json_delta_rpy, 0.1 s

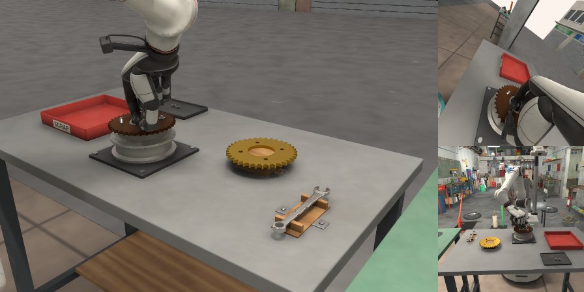R 538 -25 80, -2 0 -100, 32 95 0, 7, tips 25 47 154, 25 87 156, 9 62 98, -14 59 87, -31 57 78. Base. Camera 18 -751 409, 66 64 -39, 69 -73 -1

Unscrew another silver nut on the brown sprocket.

{"arm": {"position": {"x": -0.2, "y": -0.8, "z": 0.1}, "rotation": {"roll": 0.1, "pitch": -0.1, "yaw": -10.1}, "ring": {"ring_x": 0.0, "ring_y": -0.6, "ring_z": 1.1}, "little": {"little_x": 0.3, "little_y": 0.5, "little_z": 1.0}}}
